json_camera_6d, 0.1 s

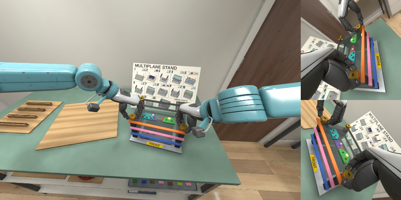R 131 103 407, -1 77 63, -33 -60 73, 23, tips 16 28 124, 24 65 125, 6 66 125. L -77 68 450, 0 77 64, -95 20 -25, 22, tips 16 -27 125, 24 -64 125, 6 -65 126. Base. Head 4 39. Camera 506, 0 -77 -63
{"right": {"position": [0.131, 0.103, 0.407], "rotation": [-0.945, 0.203, -0.256, -0.326, -0.600, 0.730], "gripper": 0.023, "thumb": [0.016, 0.028, 0.124], "index": [0.024, 0.065, 0.125], "middle": [0.006, 0.066, 0.125]}, "left": {"position": [-0.077, 0.068, 0.450], "rotation": [0.320, 0.610, -0.725, -0.947, 0.204, -0.247], "gripper": 0.022, "thumb": [0.016, -0.027, 0.125], "index": [0.024, -0.064, 0.125], "middle": [0.006, -0.065, 0.126]}, "base": [0.000, 0.000, 0.000], "head": [0.072, 0.688]}

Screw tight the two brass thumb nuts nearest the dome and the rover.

{"right": {"position": [0.132, 0.102, 0.409], "rotation": [-0.999, -0.019, 0.028, 0.034, -0.633, 0.773], "gripper": 0.008, "thumb": [0.016, 0.038, 0.122], "index": [0.023, 0.059, 0.124], "middle": [0.006, 0.061, 0.123]}, "left": {"position": [-0.077, 0.067, 0.451], "rotation": [-0.040, 0.636, -0.771, -0.999, -0.025, 0.031], "gripper": 0.008, "thumb": [0.014, -0.039, 0.121], "index": [0.023, -0.059, 0.124], "middle": [0.006, -0.059, 0.124]}, "base": [0.000, 0.000, 0.000], "head": [0.073, 0.688]}
